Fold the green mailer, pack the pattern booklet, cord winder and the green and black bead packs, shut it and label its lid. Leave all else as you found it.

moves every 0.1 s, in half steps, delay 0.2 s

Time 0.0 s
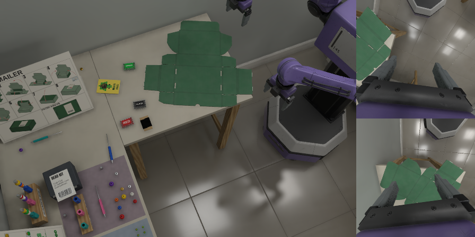C566 R566829518500600500560500420094e644749498 L600831416500600500560500420094e681778392

hold
R500494500 L500494500
R500482500e500482500 L500482500e500482500
R500464500e500464500 L500464500e500464500
R500446500e500448500 L500446500e500448500
R502434500e503442503 L502434500e502440502
R502434500e503442503 L502432500e502440502
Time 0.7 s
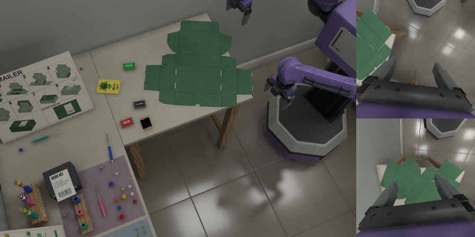C566 R566825518500600500560500420094e644744498 L600827416500600500560500420094e681774393

R500438500e502444500 L500436500e502442502
R500444500e500446500 L500444500e500446500
R500448500e498446500 L500448500e500446500
R500450500e498446500 L500452500e500448498
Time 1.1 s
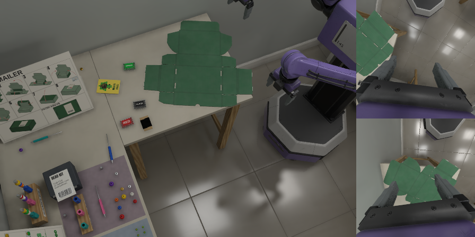C566 R566814518500600500560500420094e644735498 L600817416500600500560500420094e681764393

R502460500e497448497 L500460500e499452496
Le499468496
R500490500
hold
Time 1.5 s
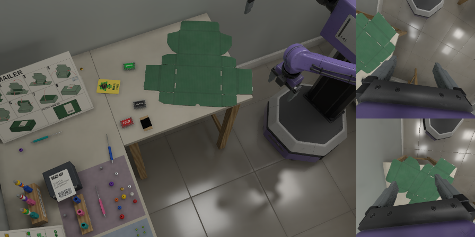C566 R566807518500600500560500420094e644727498 L600809416500600500560500420094e680756392

hold
hold
hold
hold
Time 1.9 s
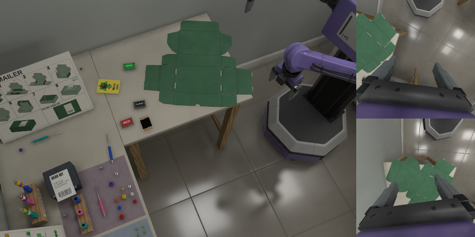C566 R566806518500600500560500420094e644726498 L600809416500600500560500420094e680755392

B504500507
B512500518
B521501532
R496502491 L496504491 B530501544
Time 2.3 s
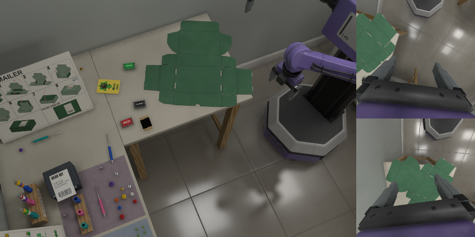C566 R565806516500600500561500421094e642726495 L600808415500600499561500421094e681755390

R496500489 L498504489 B537502554
R498500491 L500502492 B542502563
B547503570
R503498497 B550503574
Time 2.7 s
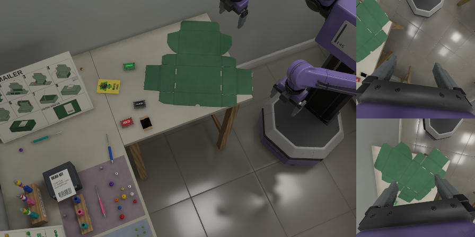C566 R552806486500600500572500430094e630726475 L601809391500600500572500430094e685755377

L503500497 B551504577
B551504577
B550503573
B547503567
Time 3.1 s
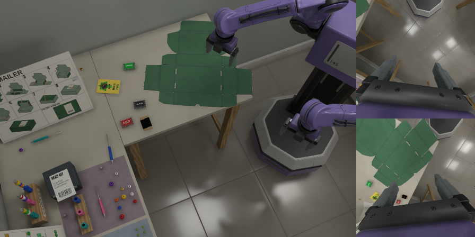C566 R541806436500600500586500448094e620726442 L610809354500600500586500448094e695755359

B542503562
B535502553
B528501540
R500498508 L501496506 B520501528
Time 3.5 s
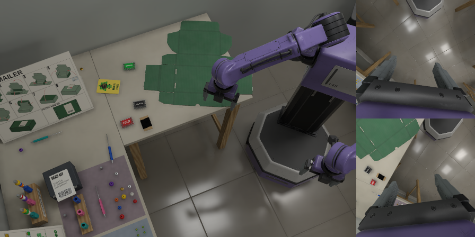C566 R540806390500600500594500466094e616726414 L624809323500600500594500466094e706755347

L498496508 B511501517
R498498510 L496496507 B505501504
B507501493
B514500482
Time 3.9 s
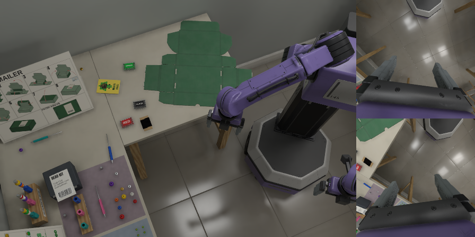C566 R542806373500600500596500473094e616726405 L631809313500600500596500473094e709755343

B523500471
R495504493 L494506490 B532499462
B540499453
L494502499 B546498444
